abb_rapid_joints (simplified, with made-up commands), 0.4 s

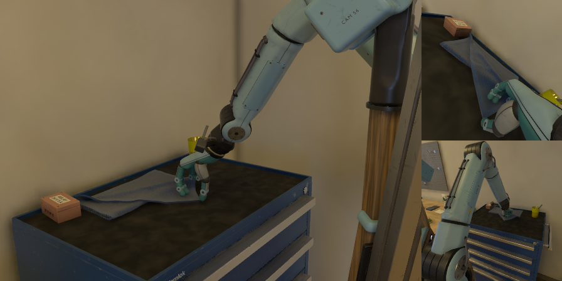R joints -51 38 -7 108 -43 -7 44, 657 420 18, 2 3 -100, 68 73 4, 42, tips 15 18 124, 23 76 125, 6 75 125, -10 41 66, -22 39 59. Torso joints 698. Camera -412 508 449, 96 -12 -26, -13 -99 -1
MoveAbsJ [-50.7,37.7,-7.1,108.4,-42.9,-7.2,43.8], v10, fine, tool0;
g_MoveTo 41.9;
Set_thumb [14.7,18.4,124.1];
Set_index [23.4,75.6,125.5];
Set_middle [6.3,75.1,125.1];
Set_ring [-10.3,40.6,66.3];
Set_little [-21.5,39.2,59.5];
Set_torso [698.1];

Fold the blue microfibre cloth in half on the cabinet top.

MoveAbsJ [-51.3,38.1,-7.8,108.3,-42.4,-7.7,43.6], v10, fine, tool0;
g_MoveTo 42.0;
Set_thumb [14.8,18.5,124.1];
Set_middle [6.3,76.0,126.0];
Set_ring [-10.3,40.6,66.5];
Set_little [-20.7,39.3,58.9];
